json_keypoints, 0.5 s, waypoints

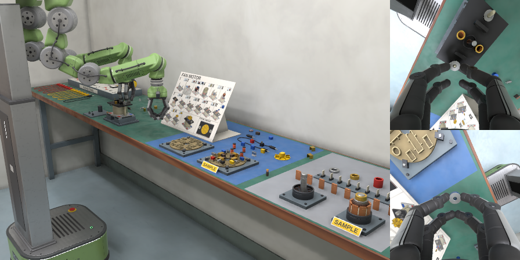R 410 -423 109, -1 0 -100, -86 50 1, 17, tips 19 -16 147, 18 17 147, -18 6 143, -18 -6 143. L 425 -108 136, 0 0 -100, 85 53 0, 17, tips 18 16 146, 18 -17 147, -18 -16 146, -18 16 147. Base. Camera -642 -2010 641, 60 74 -30, 78 -63 -2
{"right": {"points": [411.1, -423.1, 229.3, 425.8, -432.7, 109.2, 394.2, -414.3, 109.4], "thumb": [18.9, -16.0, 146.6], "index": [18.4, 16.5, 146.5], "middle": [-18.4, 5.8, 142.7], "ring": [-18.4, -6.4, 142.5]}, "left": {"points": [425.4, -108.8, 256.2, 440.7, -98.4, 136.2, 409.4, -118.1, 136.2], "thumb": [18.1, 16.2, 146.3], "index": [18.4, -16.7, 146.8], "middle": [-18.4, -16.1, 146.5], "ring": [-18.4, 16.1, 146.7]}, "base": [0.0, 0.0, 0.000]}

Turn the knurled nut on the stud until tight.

{"right": {"points": [410.8, -422.9, 229.5, 419.2, -428.7, 109.5, 400.3, -417.7, 109.6], "thumb": [18.9, -4.3, 141.6], "index": [18.4, -1.6, 139.6], "middle": [-18.4, -0.2, 140.2], "ring": [-18.4, -0.9, 140.0]}, "left": {"points": [433.4, -90.1, 256.6, 429.9, -75.6, 136.6, 435.0, -104.7, 136.6], "thumb": [18.1, 13.8, 146.7], "index": [18.4, -14.3, 146.5], "middle": [-18.4, -13.8, 146.8], "ring": [-18.4, 14.4, 147.0]}}
